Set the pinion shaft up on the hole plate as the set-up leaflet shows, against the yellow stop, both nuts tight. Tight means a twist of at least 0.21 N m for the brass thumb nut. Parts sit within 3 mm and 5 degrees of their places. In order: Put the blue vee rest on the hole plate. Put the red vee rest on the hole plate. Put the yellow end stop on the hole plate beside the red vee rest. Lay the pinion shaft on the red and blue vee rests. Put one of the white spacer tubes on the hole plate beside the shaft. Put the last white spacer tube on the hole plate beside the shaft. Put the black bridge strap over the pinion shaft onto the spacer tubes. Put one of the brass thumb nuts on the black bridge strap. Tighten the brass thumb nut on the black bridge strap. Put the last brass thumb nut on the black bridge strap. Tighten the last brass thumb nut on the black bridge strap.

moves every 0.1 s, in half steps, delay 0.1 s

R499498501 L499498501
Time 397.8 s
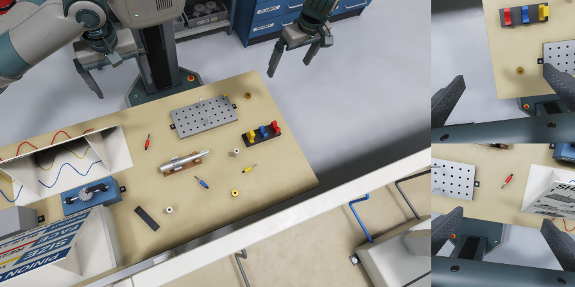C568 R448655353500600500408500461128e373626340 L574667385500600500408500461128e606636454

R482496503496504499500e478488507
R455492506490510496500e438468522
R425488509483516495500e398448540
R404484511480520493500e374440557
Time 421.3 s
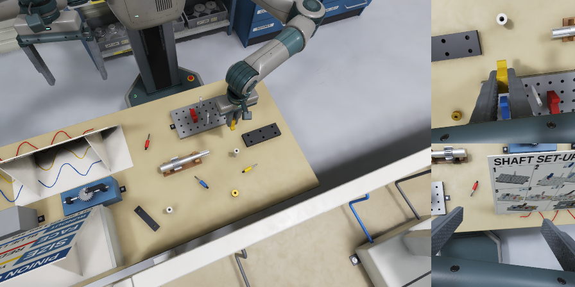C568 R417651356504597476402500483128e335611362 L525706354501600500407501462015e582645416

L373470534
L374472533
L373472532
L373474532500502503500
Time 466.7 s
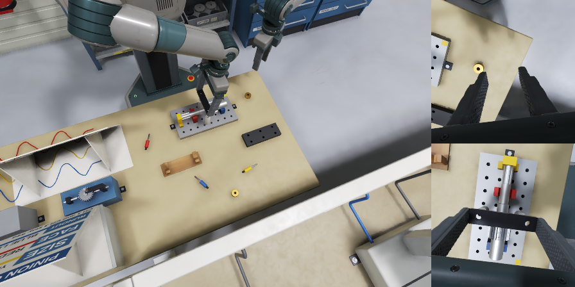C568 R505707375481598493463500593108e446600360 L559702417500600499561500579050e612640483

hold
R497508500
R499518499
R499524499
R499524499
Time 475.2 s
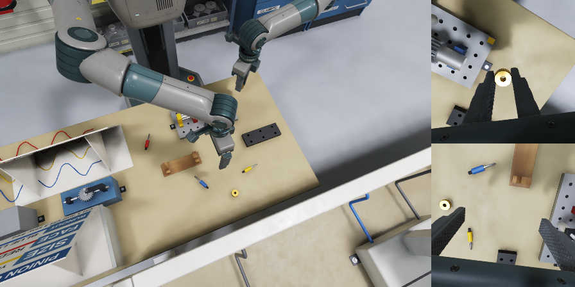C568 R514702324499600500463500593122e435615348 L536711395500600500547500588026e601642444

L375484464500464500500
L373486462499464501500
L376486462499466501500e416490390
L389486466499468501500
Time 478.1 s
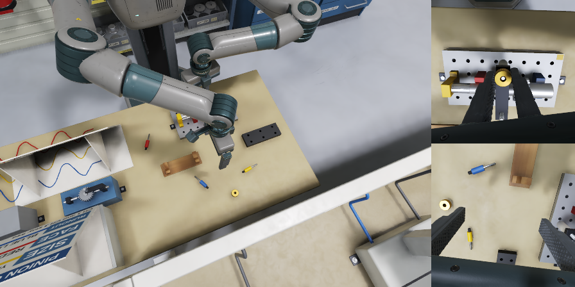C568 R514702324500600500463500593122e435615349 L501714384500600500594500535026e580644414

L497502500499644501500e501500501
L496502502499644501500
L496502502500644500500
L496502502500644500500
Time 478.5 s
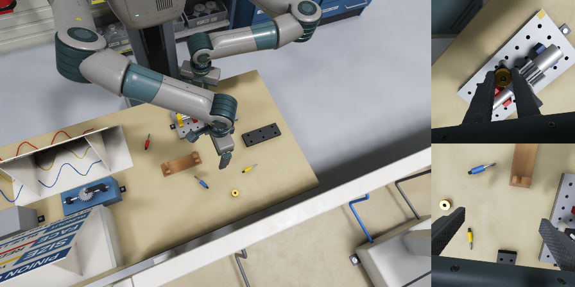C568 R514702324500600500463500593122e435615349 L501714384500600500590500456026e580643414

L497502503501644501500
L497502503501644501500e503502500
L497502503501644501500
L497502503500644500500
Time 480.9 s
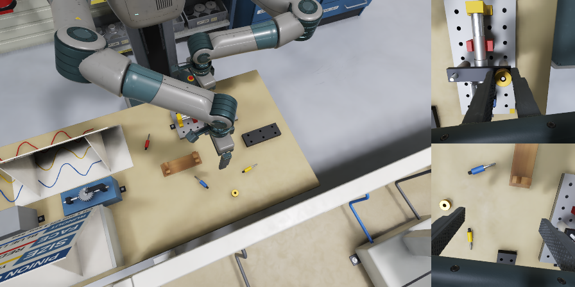C568 R514702324500600500463500593122e435615348 L501714384500600500452500588026e580642414

hold
hold
L497498503499476499500
L496498502499432499500
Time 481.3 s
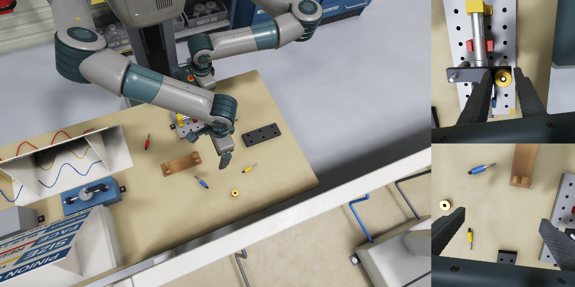C568 R514702324500600500463500593122e435615348 L501715384500600500452500587035e580642414

L497498500500390500500
L499498501500366500500
L499498501500356500500e499502499
L499496501500354500500
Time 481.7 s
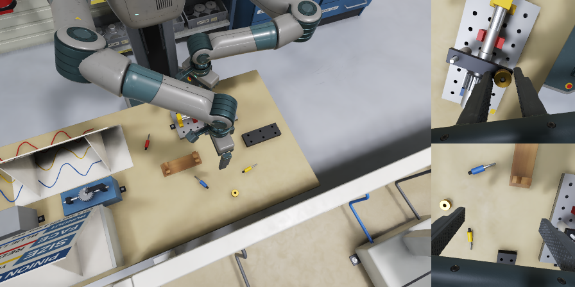C568 R514702324500600500463500593122e435615348 L501715384500600500411500546035e580643414

L499496501500354500500
L499496501500354500500
L499498501500354500500
L499498501500352500500
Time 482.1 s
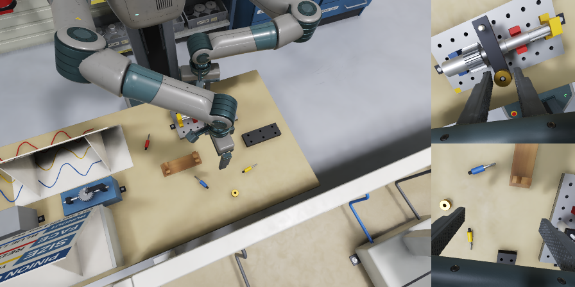C568 R514702324500600500463500593122e435615348 L501714384500600500406500466035e580644414

L499498501500352500500e501506501
L497498503500352500500
L497498503500354500500
L497498503500354500500e501506501
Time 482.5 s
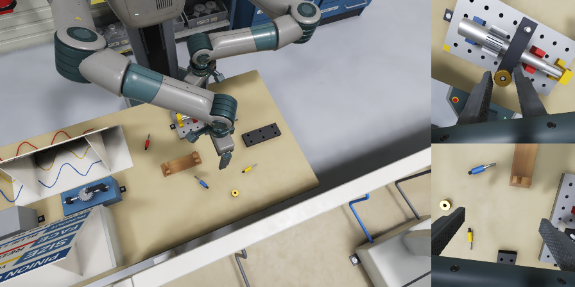C568 R514702324500600500463500593122e435614348 L501714384500600500462501407035e580645414

L499498501500354500500
L500496500500354500500
L499498501500354500500e503502503
L499498501500352500500
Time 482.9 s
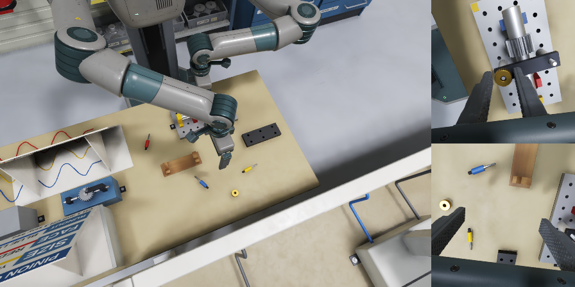C568 R514702324500600500463500593122e435615348 L501714384500600501542501409035e580645414

L497498500500352500500
L497498500500352500500
L499498501499354499500
L499498501499354499500e500504500
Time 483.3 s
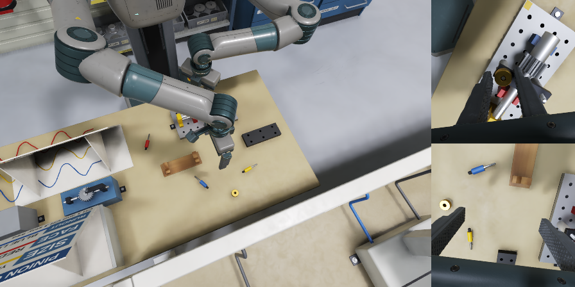C568 R514702324500600500463500593122e435615348 L501714384499600501596501470035e580646414

L499496501500354500500
L497496500500354500500
L499496501500354500500
L499498501500352500500e500502500
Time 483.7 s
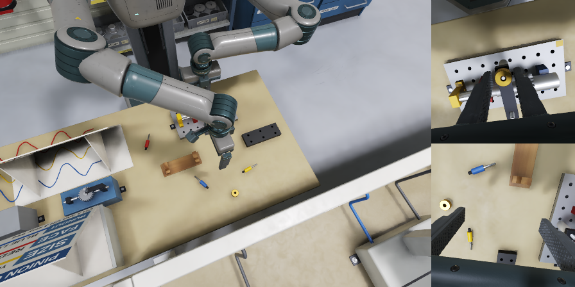C568 R514702324500600500463500593122e435615348 L501714384499600500587501550035e580647414

L499498501500352500500
L499498501500352500500
L499496501500378500500
L497498503500422500500
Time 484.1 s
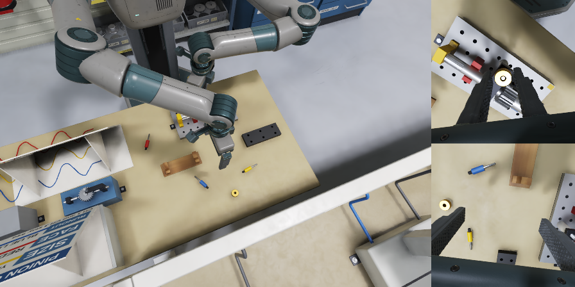C568 R514702324500600500463500593122e435615348 L501714384499600499522501598035e580647414

hold
hold
L497498500501498499465
hold
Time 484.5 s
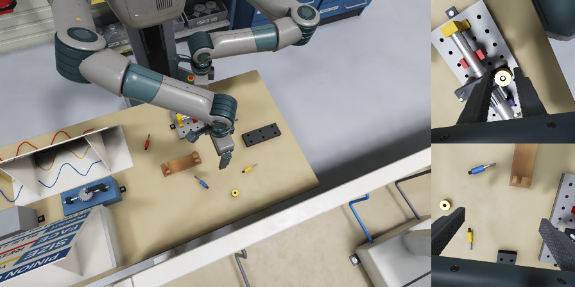C568 R514702324500600500463500593122e435615348 L501714384500600499498501600035e580648414

hold
L499498501500500500500
L499498501500524500500
L499498501500568500500
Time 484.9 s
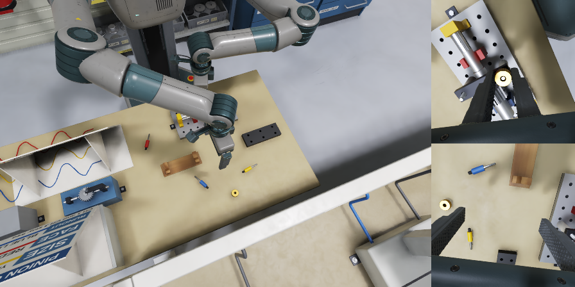C568 R514702324500600500463500593122e435615348 L501714384500600500498500600026e580648414

L499498501500610500500e501494501
L499498501500634500500
L499498501500642500500
L499498501500646500500
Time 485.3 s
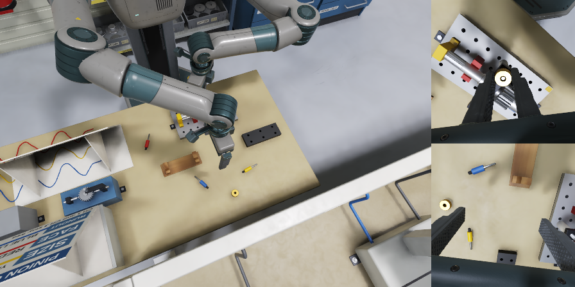C568 R514702324500600500463500593122e435615348 L501714384500600500554500584026e580647414

L499498501500648500500
L497498500500648500500e499496499
L497498500500646500500
L497498500500646500500
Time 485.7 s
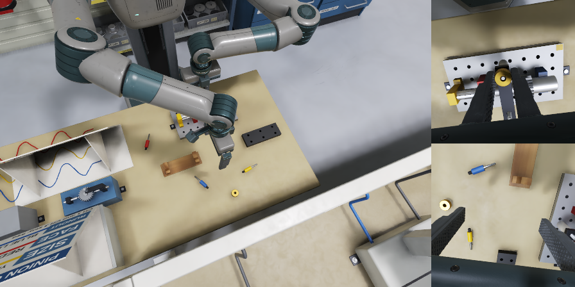C568 R514702324500600500463500593122e435615348 L501714384500600500599500517026e580646414

L497498500500648500500
L497498500500648500500e499496499
L497498500500648500500
L497498500500646500500
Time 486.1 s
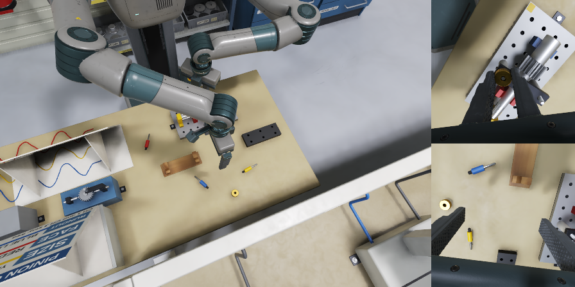C568 R514702324499600500463500593122e435615348 L501714384500600501579500439026e580645414

L497498500500646500500
L496498502500648500500e499496499
L496498502500648500500
L496498502500648500500
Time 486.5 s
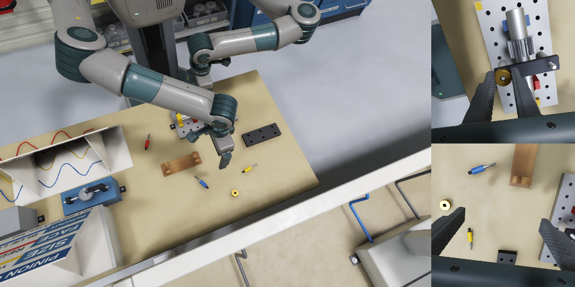C568 R514702324499600500463500593122e435614348 L501714384500600500508500400026e580645414

L496498502500648500500
L496498502500648500500
L496498502500648500500e499496499
L497498503500646500500
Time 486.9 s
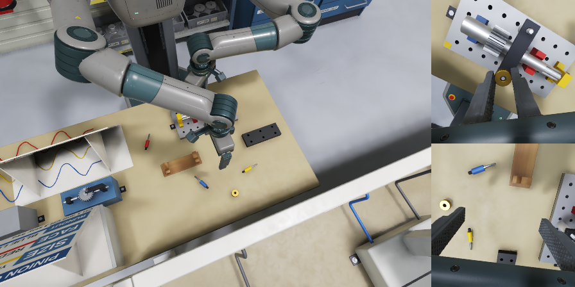C568 R514702324499600500463500593122e435614348 L501714384501600500432500427026e580644414

L497498503500646500500
L497498503500646500500
L497498503500648500500
L497498503500648500500e500494500
